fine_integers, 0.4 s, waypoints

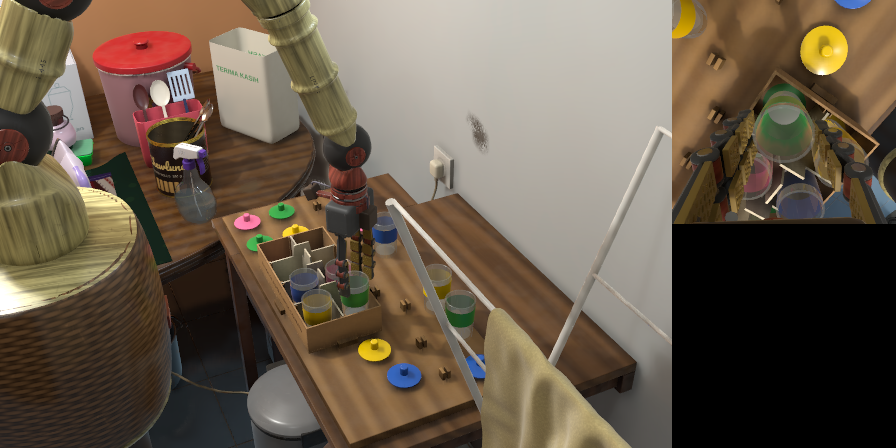R 546 68 135, 0 0 -100, -71 -71 0, 54. Base. Camera 253 -1132 1085, 18 81 -56, 97 -25 -5
54579,6808,13482,-29022,11980,15,5424,0,0,0

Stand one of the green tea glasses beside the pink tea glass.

54522,6817,11657,-29024,11983,-2,6440,0,12,0
